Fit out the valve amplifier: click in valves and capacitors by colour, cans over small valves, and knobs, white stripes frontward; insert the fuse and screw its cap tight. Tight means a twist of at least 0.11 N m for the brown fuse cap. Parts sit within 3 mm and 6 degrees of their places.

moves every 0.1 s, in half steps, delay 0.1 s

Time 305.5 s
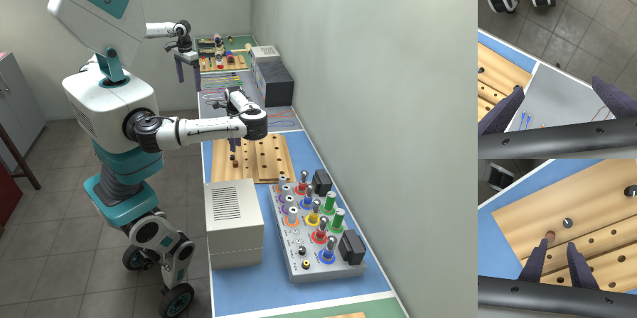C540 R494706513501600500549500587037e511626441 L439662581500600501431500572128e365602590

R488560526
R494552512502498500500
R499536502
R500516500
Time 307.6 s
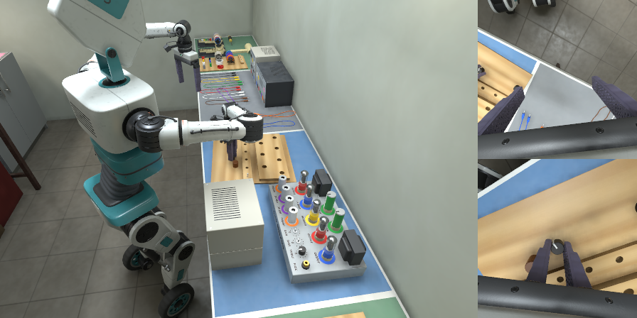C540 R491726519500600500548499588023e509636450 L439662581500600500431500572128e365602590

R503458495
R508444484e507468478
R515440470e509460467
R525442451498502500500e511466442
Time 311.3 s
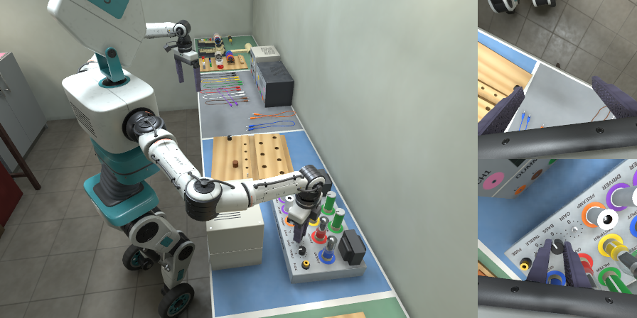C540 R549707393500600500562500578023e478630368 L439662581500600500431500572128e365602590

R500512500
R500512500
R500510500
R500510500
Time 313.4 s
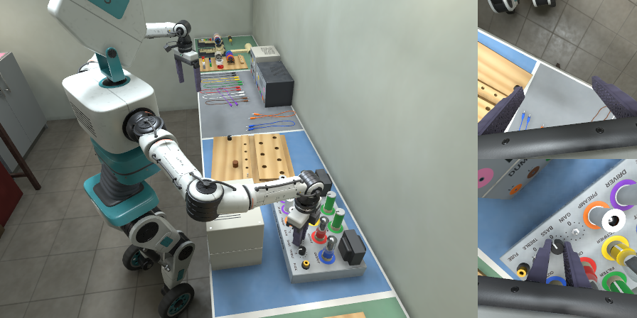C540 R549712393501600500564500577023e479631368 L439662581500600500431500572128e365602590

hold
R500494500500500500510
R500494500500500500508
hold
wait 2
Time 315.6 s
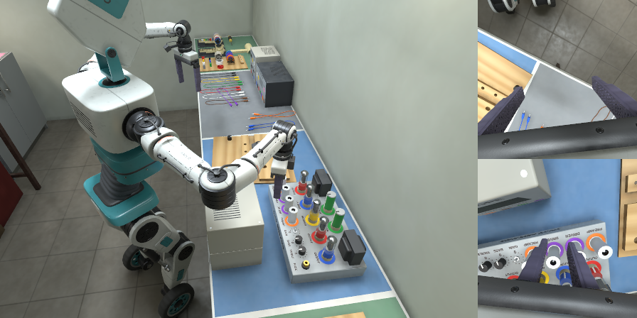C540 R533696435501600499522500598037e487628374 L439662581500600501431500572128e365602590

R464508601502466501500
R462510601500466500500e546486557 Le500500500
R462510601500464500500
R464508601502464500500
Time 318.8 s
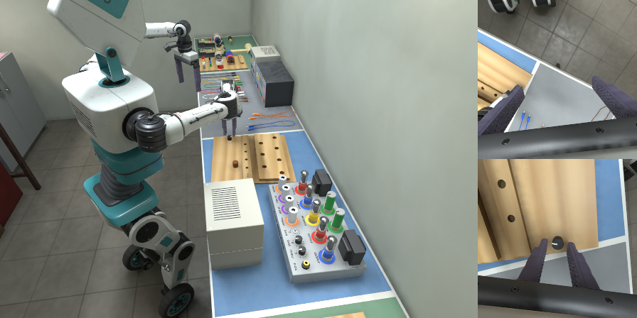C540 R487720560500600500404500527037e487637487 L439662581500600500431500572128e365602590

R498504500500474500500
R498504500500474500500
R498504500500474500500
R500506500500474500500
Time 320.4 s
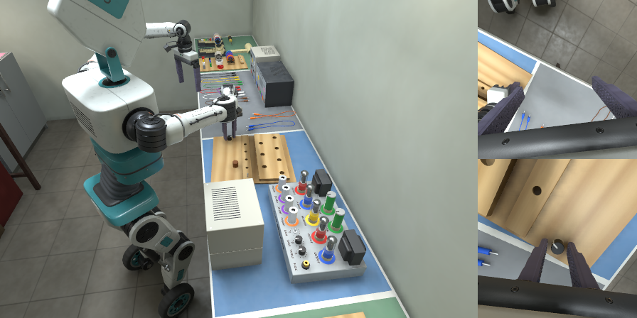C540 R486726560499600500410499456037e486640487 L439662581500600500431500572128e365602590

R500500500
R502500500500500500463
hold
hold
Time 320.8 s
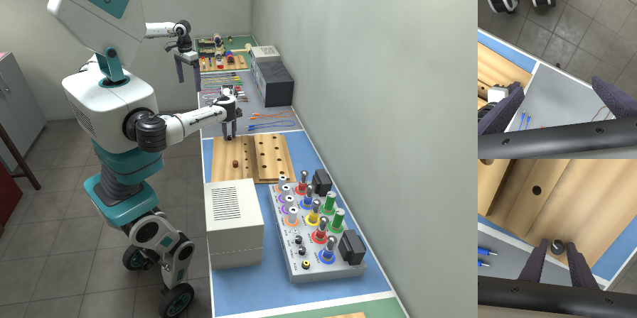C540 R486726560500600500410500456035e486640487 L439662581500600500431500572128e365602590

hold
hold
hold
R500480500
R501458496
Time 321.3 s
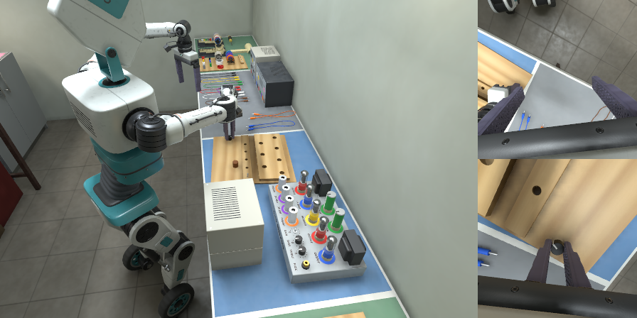C540 R486726560500600500410500456023e486640487 L439662581500600500431500572128e365602590

R508444480500504500500
R516444461500510500500
R522454446500520502500e550462449
R524468437499530502500
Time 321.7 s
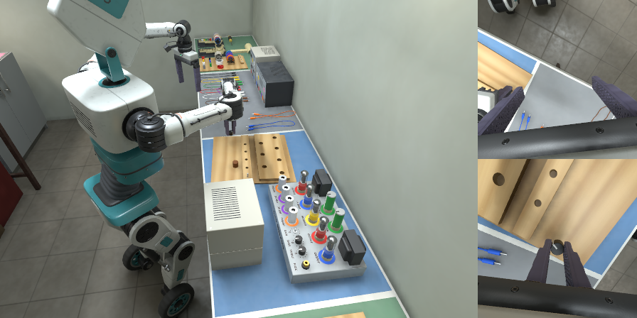C540 R489714554500600501408501461023e492634482 L439662581500600500431500572128e365602590

R525476432499534502500
R527482430498536500500
R526486428498538500500
R526488428498538500500
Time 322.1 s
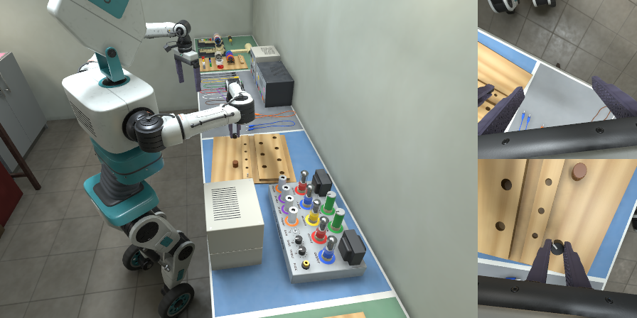C540 R494710539500600500401500486023e502629468 L439662581500600500431500572128e365602590

R527488430500536500500
R529490430500536502500e522486429
R529490430499538502500
R527488430498538500500
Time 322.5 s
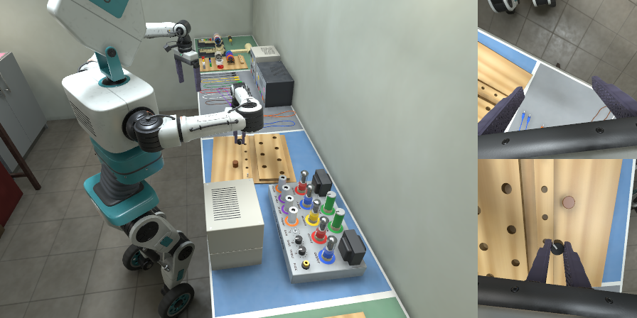C540 R501707524500600501401499514023e509627452 L439661581500600500431500572128e365602590

R526490428498536500500
R528490428498536500500
R529488430498536500500
R527488430500536500500
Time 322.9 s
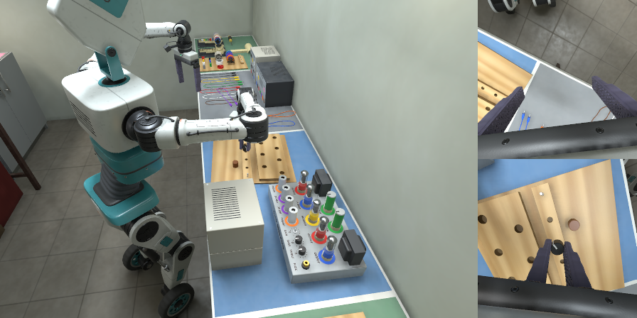C540 R507705508500600501409500541023e511625436 L439662581500600500431500572128e365602590

R527488430500538500500e496490429
R526490428498538500500
R526490428498536500500
R529490430498536500500
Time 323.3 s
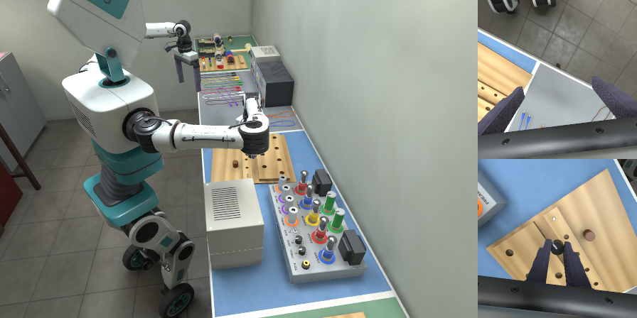C540 R512702493500600501424500565023e510624420 L439662581500600500431500572128e365602590

R529488430500536500500
R527488430500536500500
R527488430500538500500
R529490430498538500500
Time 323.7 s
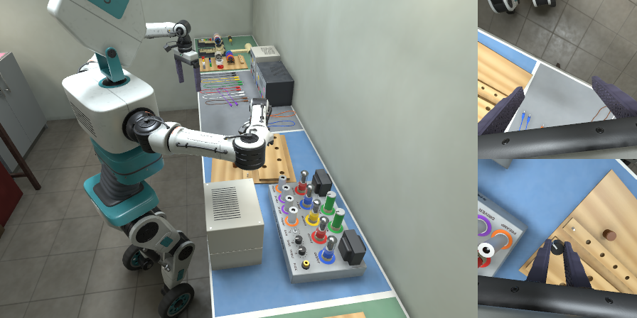C540 R518700479500600501442499582023e507624405 L439662581500600500431500572128e365602590

R528490428498536500500
R528488428498536500500
R527488430500538500500
R527490430500538500500
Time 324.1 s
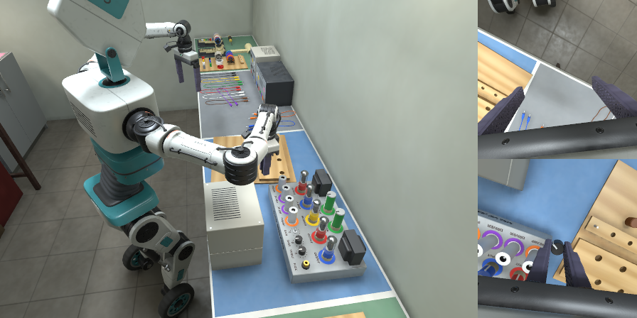C540 R525697462500600501471499596023e501626392 L439662581500600500431500572128e365602590

R529490430500536500500
R529488430498536500500
R527488430498536500500
R527488430500536498500
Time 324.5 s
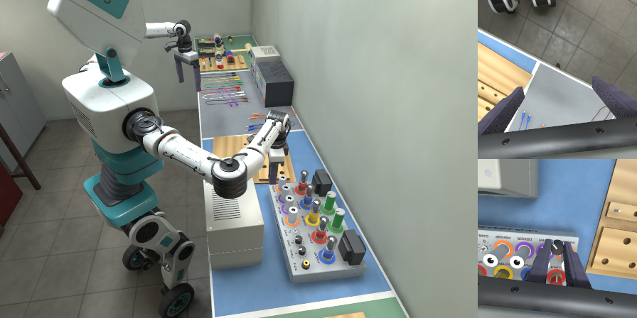C540 R531695446500600501499499600023e494627382 L439662581500600500431500572128e365602590

R528490428500538498500
R528490428498538500500
R527488430498536500500
R527488430500536500500
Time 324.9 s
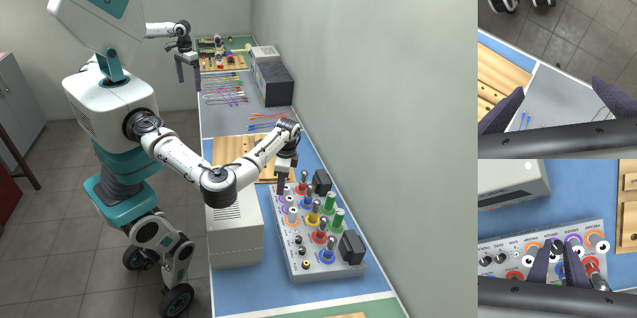C540 R537692431500600500527500596023e487628375 L439662581500600500431500572128e365602590

R526490428500538500500
R527492430500536500500e483512488 Le498500500
R527498432498536500500
R526504436498534500500
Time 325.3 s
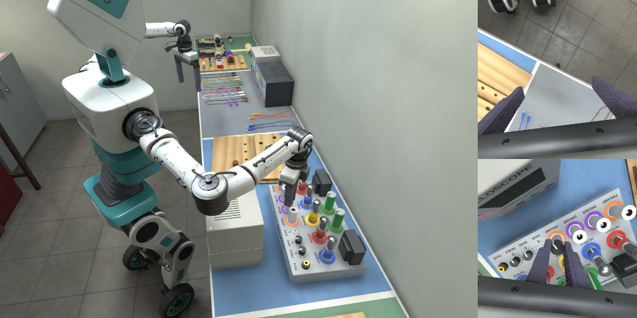C540 R543690415500600501553499585023e483630371 L439662581500600500431500572128e365602590

R522518444498522499500
R519532457500512498500
R511550475
R504562491
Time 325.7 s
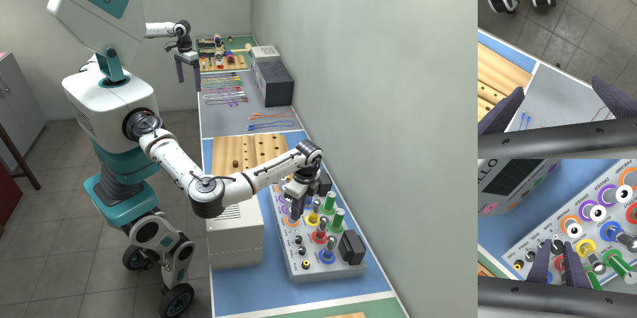C540 R547695404500600500565500576023e481630369 L439662581500600500431500572128e365602590

R501558498
R500546500
R498526500
hold
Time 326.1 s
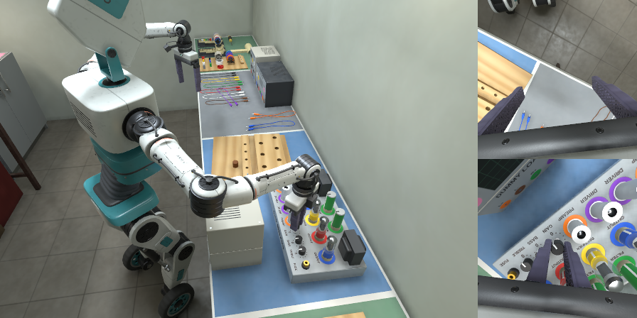C540 R547707404500600500565500576023e481630369 L439662581500600500431500572128e365602590

R500500500
hold
hold
R500504500500502500500
R500508500
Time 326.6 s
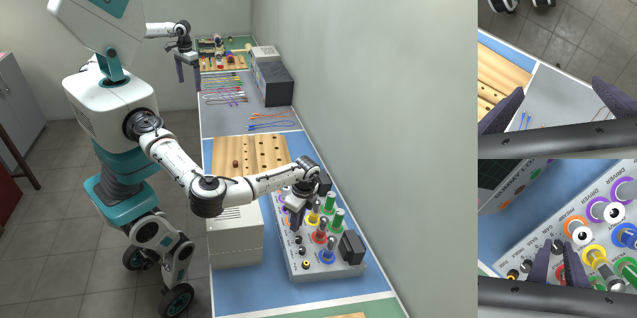C540 R547707404500600500565500576023e481630369 L439662581500600500431500572128e365602590

R500510500
R500510500
R500512500
R500512500
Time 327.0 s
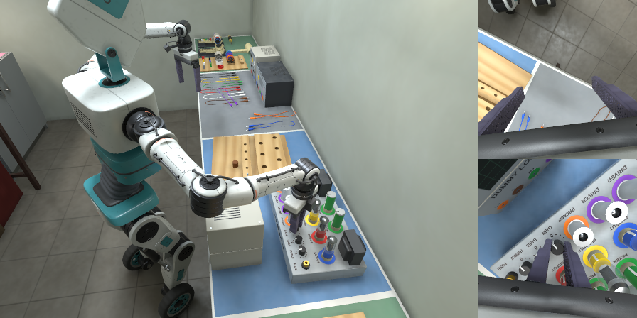C540 R547709404500600500566499575023e481630370 L439662581500600500431500572128e365602590

hold
hold
hold
R500508500
R500518500
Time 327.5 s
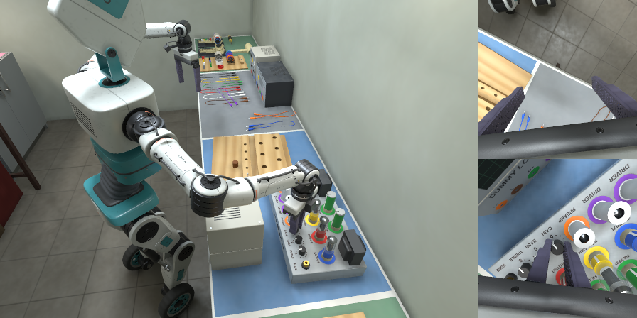C540 R547711404500600500566500576023e481630370 L439662581500600500431500572128e365602590

R500522500
R500524500
R500524500
hold
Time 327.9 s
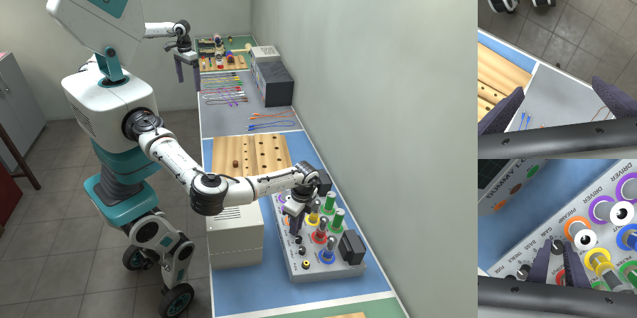C540 R547712404501600500566500575023e482630370 L439661581500600500431500572128e365602590

hold
hold
R500510500
R500498500
R500496500
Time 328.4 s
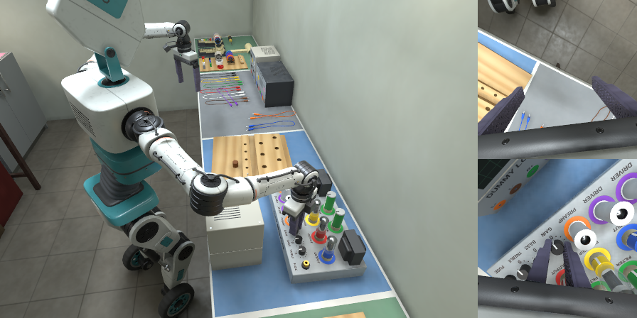C540 R547712404501600500566500575023e482630370 L439662581500600500431500572128e365602590

hold
hold
hold
R500496500500500500510
R500496500500500500508
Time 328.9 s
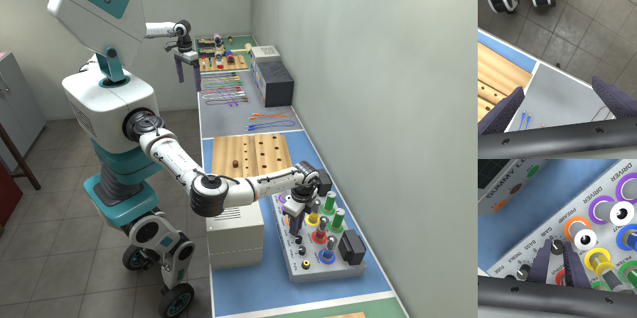C540 R547712404501600500565499576023e481630370 L439662581500600500431500572128e365602590

hold
hold
hold
hold
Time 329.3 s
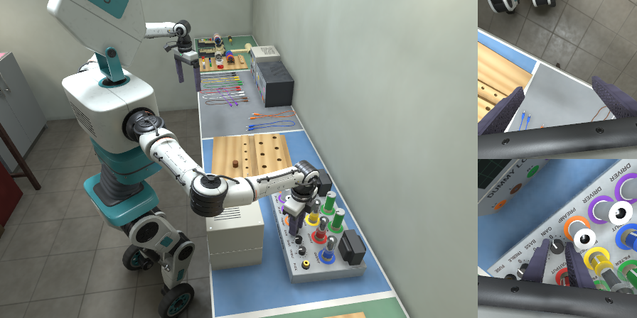C540 R547712404501600500566499576031e481630370 L439662581500600500431500572128e365602590

R500498500
R498478500
R498454500
R500434500e493508497
R500424502
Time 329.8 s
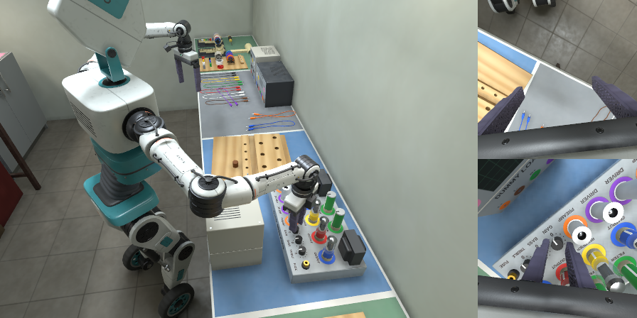C540 R547705404501600500566499576031e480630369 L439662581500600500431500572128e365602590

R494432512
R488448526498496500500
R477468551500488500500
R468484573500478502496
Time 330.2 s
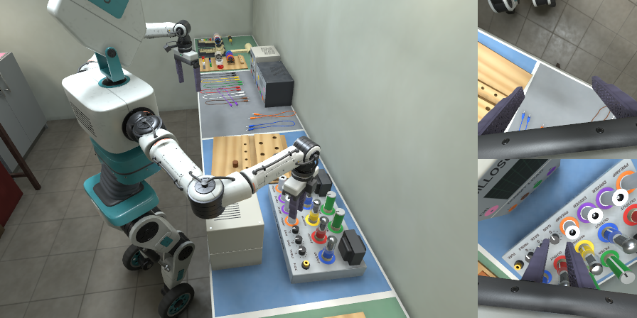C540 R545691408501600500564499577031e480631369 L439662581500600500431500572128e365602590

R459500590500472502500
R455512599500470500494
R453518599500470500500
R454520601500470502497
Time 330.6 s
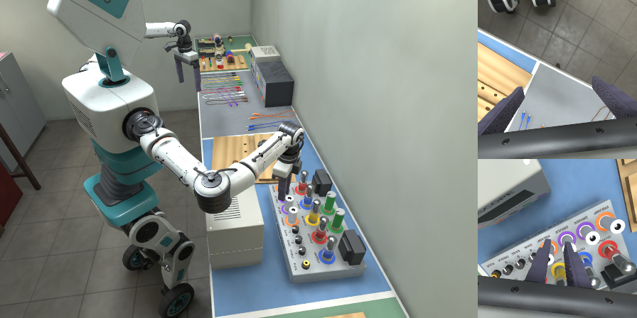C540 R538691425501600500549500587025e484629372 L439662581500600500431500572128e365602590

R452520602500470502500
R452518602502470501500
R452518600502470501500
R452518600502470500500
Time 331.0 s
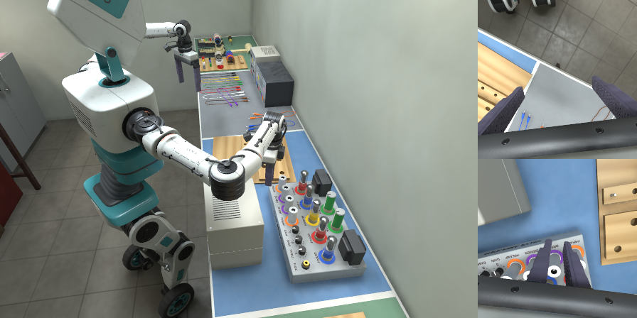C540 R526696449500600500525500597022e492627380 L439662581500600501431500572128e365602590

R452518600502470500500e547486567 Le502500500
R451520598500470500500e544482574
R454526595500470500500
R457538588500472502500
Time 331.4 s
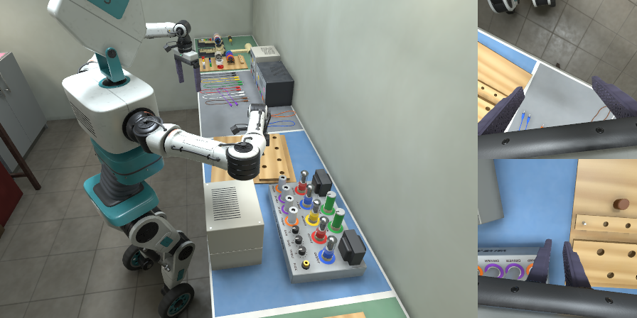C540 R515701471501600500502500600022e502624395 L439662581500600501431500572128e365602590

R467550569502480501500
R476558549502488500500
R488556526
R496546509
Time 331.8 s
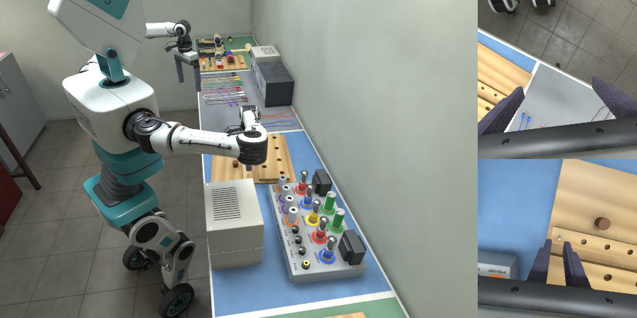C540 R508712485500600499489501599022e509626411 L439662581500600501431500572128e365602590

R500526502
R500508500
hold
R500500500
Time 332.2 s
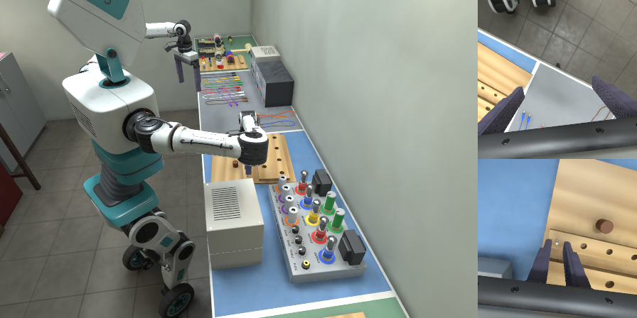C540 R508717485500600500489500599022e509628413 L439662581500600500431500572128e365602590

R500502500
R500512500
R500522498
R500524498
R500522498
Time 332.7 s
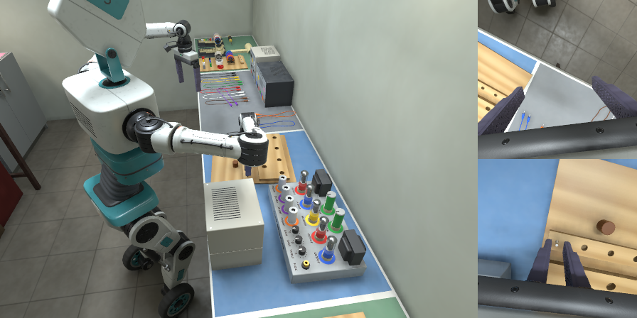C540 R508719485500600500489500599022e509629413 L439662581500600500431500572128e365602590

R500514500
hold
hold
R500500500500500500478
hold
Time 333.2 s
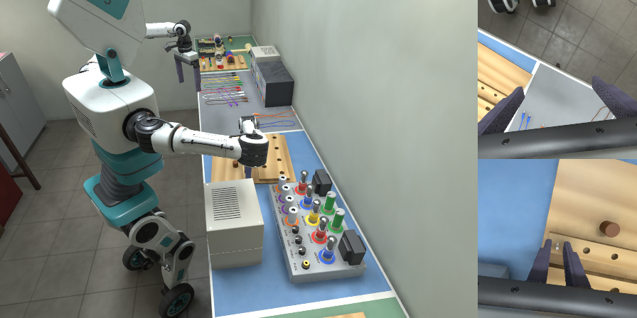C540 R508722485500600500489500599022e509631414 L439662581500600500431500572128e365602590

hold
hold
hold
hold
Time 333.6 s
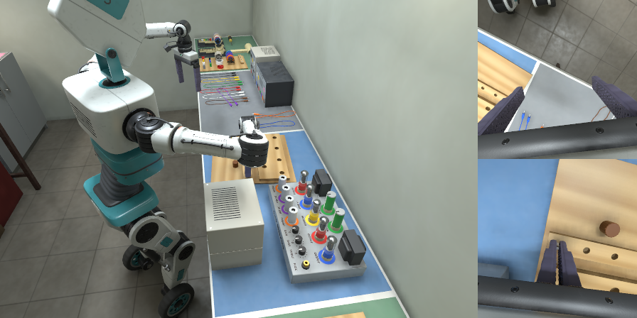C540 R508722485500600500489500599005e509631414 L439662581500600500431500572128e365602590

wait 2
R500480500
R501458498
R504442491
R508436482e492474473
